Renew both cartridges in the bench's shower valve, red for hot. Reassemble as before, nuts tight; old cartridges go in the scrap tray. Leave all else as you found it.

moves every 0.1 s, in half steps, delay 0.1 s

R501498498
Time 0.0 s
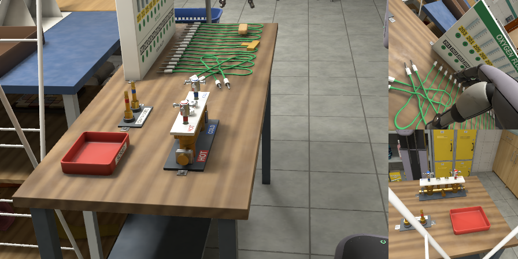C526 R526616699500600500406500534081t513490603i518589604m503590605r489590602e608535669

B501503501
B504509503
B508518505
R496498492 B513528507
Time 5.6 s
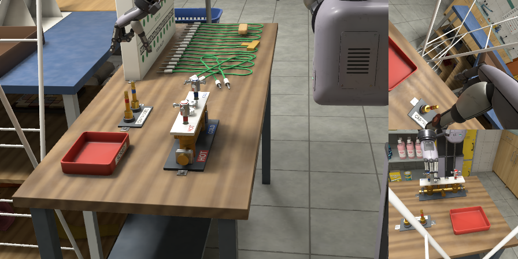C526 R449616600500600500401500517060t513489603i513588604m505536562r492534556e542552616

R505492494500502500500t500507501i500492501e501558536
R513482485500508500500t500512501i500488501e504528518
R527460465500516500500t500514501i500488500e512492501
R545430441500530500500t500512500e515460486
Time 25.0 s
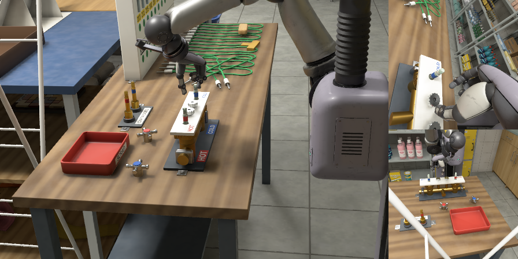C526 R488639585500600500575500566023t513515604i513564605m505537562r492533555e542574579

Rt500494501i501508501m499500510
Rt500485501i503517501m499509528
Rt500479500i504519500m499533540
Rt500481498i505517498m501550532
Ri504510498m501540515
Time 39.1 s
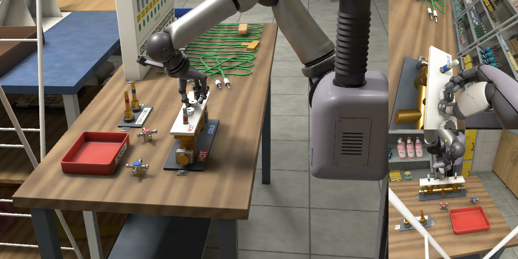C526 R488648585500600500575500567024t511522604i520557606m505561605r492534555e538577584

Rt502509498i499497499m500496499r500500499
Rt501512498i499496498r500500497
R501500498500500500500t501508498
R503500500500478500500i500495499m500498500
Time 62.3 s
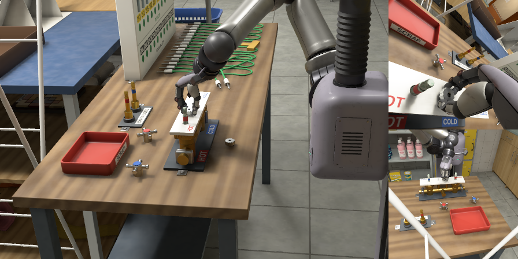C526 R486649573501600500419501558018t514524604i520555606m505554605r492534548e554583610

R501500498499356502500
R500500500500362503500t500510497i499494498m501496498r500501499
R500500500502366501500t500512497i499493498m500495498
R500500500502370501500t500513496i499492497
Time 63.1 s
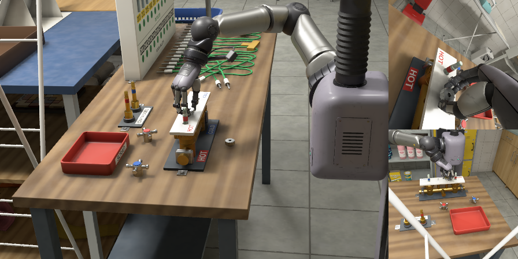C526 R486649573501600501446501416018t513524604i521554605m505555605r492536547e560611632

R500498497499348502500e398498461
R500498497497346500500
R500500497497346500500
R500498497498348499500t500512497i499492498
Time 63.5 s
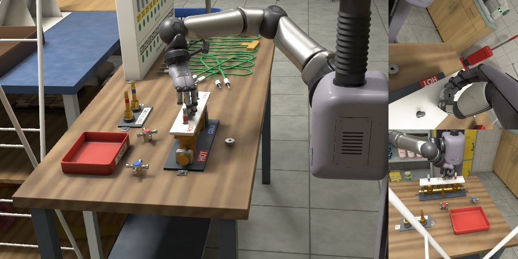C526 R486649573500600500530500405019t513524604i520555606m505555605r492536547e545611626

R502498497500384500500t500506499i499496499m500497499
Rt500499500i500501500m500501500
R501500498502510501500t500499500i500502500m500502500
R501500498502578501500t499498500i500503500m500504500e546506538
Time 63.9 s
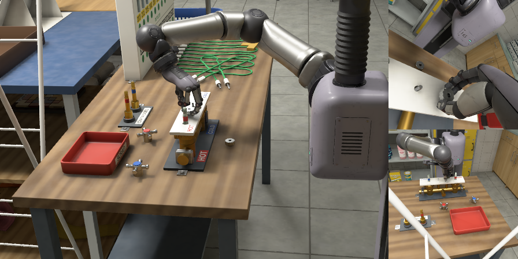C526 R486648573501600499580499439021t514522605i520556606m505556605r492536547e531610616

R501500498502624501500t499497500i500504500m500504500
R503498500500646500500t499496500i500505500m500504500r500499503
R503496500500650500500r500498505
R502496497500652500500i500502500r500498506e607512553
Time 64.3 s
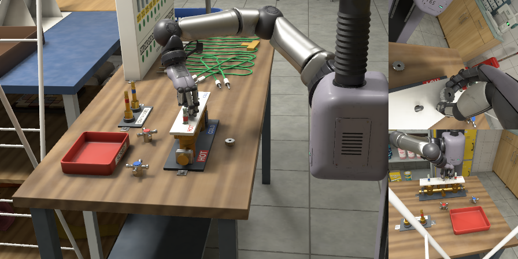C526 R486649573500600501523501403029t513519605i520561606m505560605r492536549e542611624

R501498496499648502500
R497498493499644502500m499502501r500499503
R498498496499638502500r500500502
R501496496497636500500
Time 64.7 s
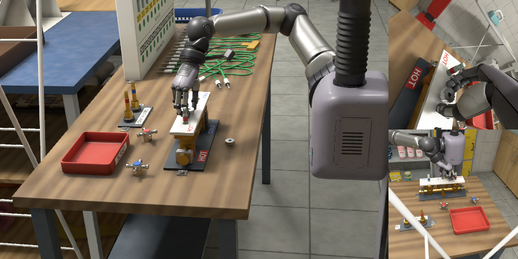C526 R486649573500600501441501420032t513517605i520562606m505561605r492534554e559612631

R500498497497634500500r500500501
R500498497499636502500e499438470
R498498499502638501500e469432458
R498498499500644503500
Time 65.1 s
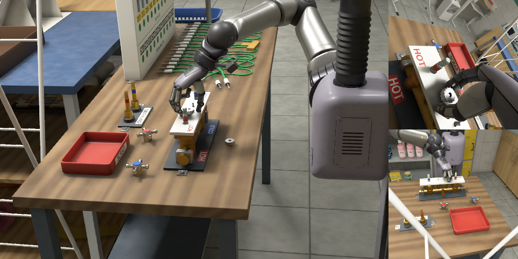C526 R486649573501600500400501496032t512517605i520562606m505562606r492534555e563601628

R497496498500648503500
R498498499500652503500e425406392
R500498497500652503500
R500498497502652501500
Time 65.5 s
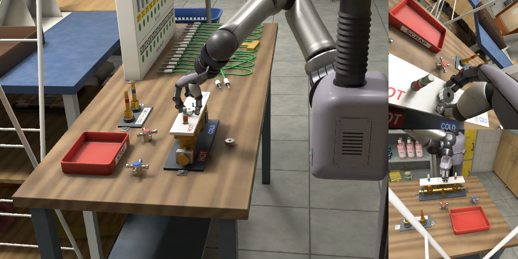C526 R486649573501600500425501566032t512517605i520562606m505562606r492534555e554589616

R500498497502652501500
R500498497502652501500
R501500498502652501500e443484397
R501500498501650498500e459480382
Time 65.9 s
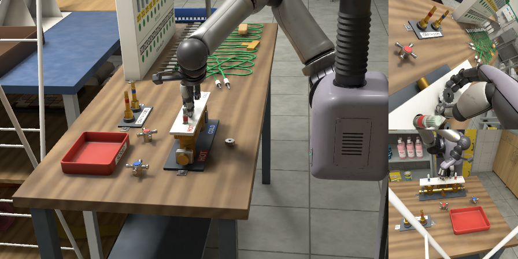C526 R486649573500600500505500600032t512517605i520562606m505562606r492534555e541581596

R501498498500642500500t500505500i500494500m501495500e471480373
R499496494502602501500t500506500m501494500e485484398
R499496494500554503500i500493500m500494500
Rt500506499i500494499m500494499e500496473
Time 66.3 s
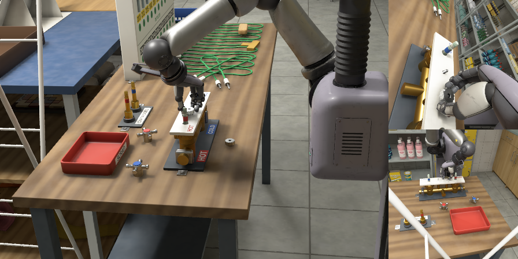C526 R486649573500600500572499569023t512521605i520557606m506557606r492534555e535578577

Rt500501499i500497499m500498499
R501498498500500500500t501506498i499496498m500496498
Rt502512497i499494499m500495498r500500498
Rt502516496i498492498m500493497
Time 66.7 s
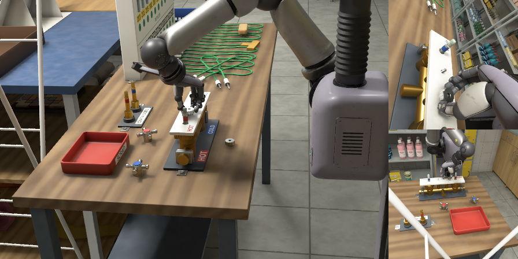C526 R486649573500600500575500566020t512522604i520555605m505555605r492534555e535577573

R501498498500492500500t502515496r500500497
R501498498500450500500
R500498500500402500500r500500498e543476516
R501498498500366500500m499493498r500500498
R500498500500352500500r500500498e575470557
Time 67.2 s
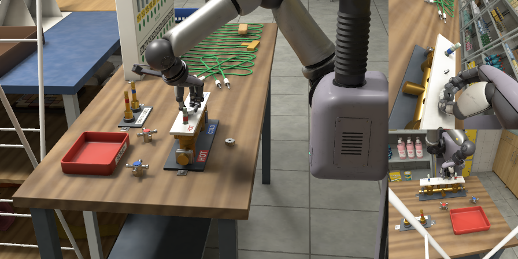C526 R486649573500600500557500582019t513523604i520555606m506555605r492534552e538575574

R500498500500348500500e576482587
R501500498498348499500m500494498r500500498e561518648
R500500497498348499500e543570696
R500498497499348502500e538614715
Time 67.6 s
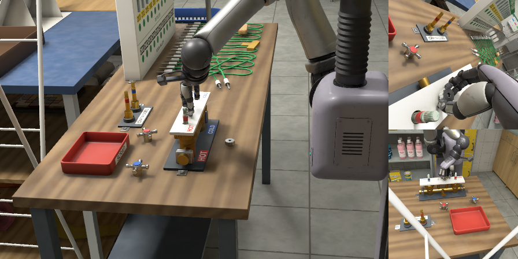C526 R486649573501600500473500596019t514523604i520555606m505554605r492534550e550572587

R498498499498350503500t499513496i499491497r500501498
R500498497499352502500e560626646
R500498497500354503500
R501498498502358501500
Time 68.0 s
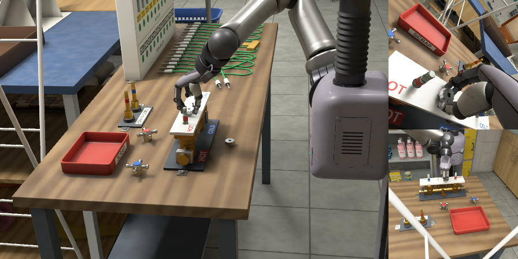C526 R486648573501600499408501539019t513524604i520555605m505554605r492535548e558591619

R501498498499362502500i499492498r499501500
R501498498500366500500
R501498498499366502500
R501498498500364503500
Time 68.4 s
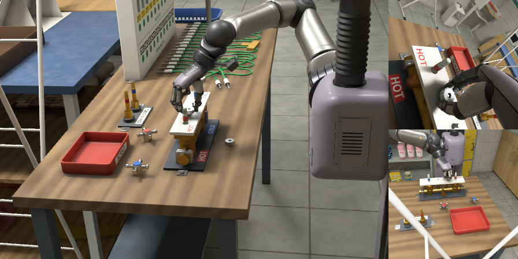C526 R486648573501600500413501451019t512524604i520555605m505555605r491536547e563609631

R500498497499360502500
R500498497499354502500
R500498497500350500500
R501498498499346502500e391500453
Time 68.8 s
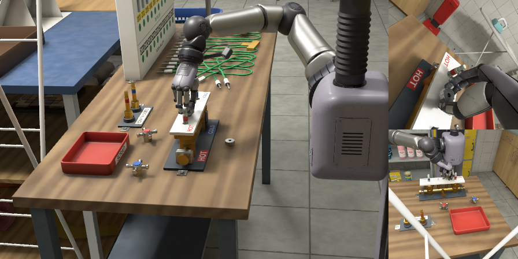C526 R486648573501600501466501406019t512524604i520555605m505555605r491536547e556611630

R501498498499346502500
R501498498497346500500
R502498497498366499500t500508498i499495499m500496499
R502498497500414500500t500501500i500499500m500499500
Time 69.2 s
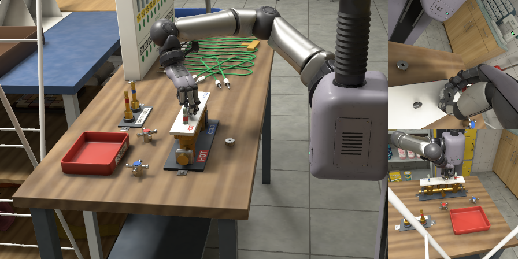C526 R486648573500600500553500415019t512524604i520555605m505555605r491536547e538610621

R501498498500478500500t500499500i500501500m500501500
R503498500502552501500t499498500i500503500m500503500
R503500500503608500500t499497500i500504500m500504500
R501498498500640500500t500496500i500505500m500506500r500500501e597506567
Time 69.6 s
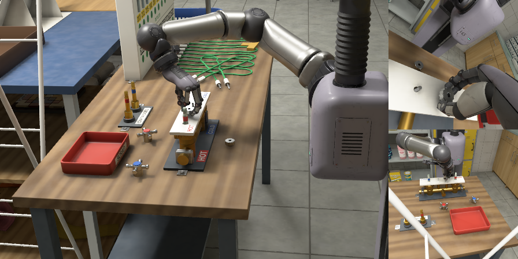C526 R486648573500600500574500432023t513521604i520557606m505556606r491536547e533609617

R501498498500650500500r500499504
R501498498499652502500
R502498497500650500500r501499505e604508543
R499498494497646500500r501499504
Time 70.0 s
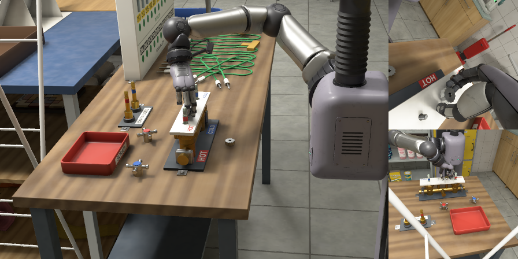C526 R486649574500600501498501400030t513518604i520561606m505560606r491535550e550610628

R499498494497640500500r500499504
R501496496499636502500e552478503
R501496496499634502500r500500501
R500498497499634502500
